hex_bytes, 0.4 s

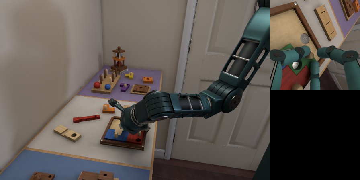R 17 428 583, 4 62 78, 90 -36 24, 22, tips 0 -19 152, 11 7 149, -21 12 154. Base. Camera 477, 2 45 89, 100 -4 0

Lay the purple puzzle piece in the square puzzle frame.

9698BA6BF800800800D788007F37FF84782782884D7CF7E3800800800
